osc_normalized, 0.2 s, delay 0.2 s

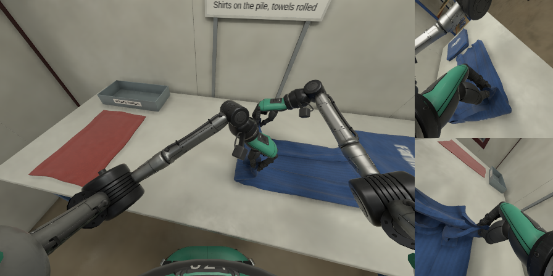R 590 -219 919, 7 16 -98, 38 91 18, 0, tips 15 35 124, 24 49 125, 6 50 126, -10 43 56, -22 42 51. L 377 -165 923, 0 0 -100, 14 99 0, 0, tips 14 -37 125, 25 -51 126, 6 -53 125, -10 -43 56, -22 -42 51. Base. Head 0 43. Camera 117 0 1343, 67 0 -74, 0 -100 0

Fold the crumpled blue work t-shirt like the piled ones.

[0.000, 0.000, 0.000, 0.000, 0.000, 0.000, 1.00, 0.000, 0.000, 0.000, 0.000, 0.000, 0.000, 0.000, 0.000, 0.000, 0.000, 0.000, 0.000, 0.000, 0.000, 0.000, 0.000, 0.000, 0.000, 0.000, 0.000, 0.000, 1.00, 0.000, 0.000, 0.000, 0.000, 0.000, 0.000, 0.000, 0.000, 0.000, 0.000, 0.000, 0.000, 0.000, 0.000, 0.000, -0.019, -0.096, 0.001, 0.000, 0.000]
